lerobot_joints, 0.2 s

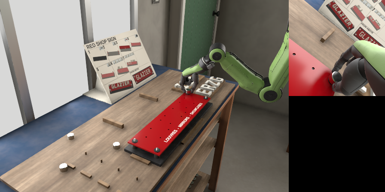R joints 5 8 124 -93 14, 476 -208 69, 0 0 -100, 98 -22 0, 6, tips 8 33 124, 21 63 125, 7 45 70, -10 41 61. Torso joints 739. Base. Camera 408 878 579, 22 -86 -45, -97 -25 1
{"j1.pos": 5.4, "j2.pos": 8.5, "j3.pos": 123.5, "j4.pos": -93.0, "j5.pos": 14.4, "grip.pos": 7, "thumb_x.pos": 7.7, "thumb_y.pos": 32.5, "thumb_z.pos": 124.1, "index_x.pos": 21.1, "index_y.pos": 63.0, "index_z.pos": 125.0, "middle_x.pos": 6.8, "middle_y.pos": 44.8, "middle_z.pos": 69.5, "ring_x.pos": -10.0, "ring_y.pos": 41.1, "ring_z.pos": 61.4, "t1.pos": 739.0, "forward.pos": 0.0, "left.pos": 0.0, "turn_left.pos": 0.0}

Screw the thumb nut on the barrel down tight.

{"j1.pos": 5.4, "j2.pos": 8.5, "j3.pos": 123.6, "j4.pos": -93.1, "j5.pos": 14.4, "grip.pos": 0, "thumb_x.pos": 17.2, "thumb_y.pos": 44.6, "thumb_z.pos": 120.1, "index_x.pos": 17.6, "index_y.pos": 51.5, "index_z.pos": 120.9, "middle_x.pos": 6.9, "middle_y.pos": 44.8, "middle_z.pos": 68.8, "ring_x.pos": -10.0, "ring_y.pos": 41.0, "ring_z.pos": 61.2, "t1.pos": 739.0, "forward.pos": 0.0, "left.pos": 0.0, "turn_left.pos": 0.0}
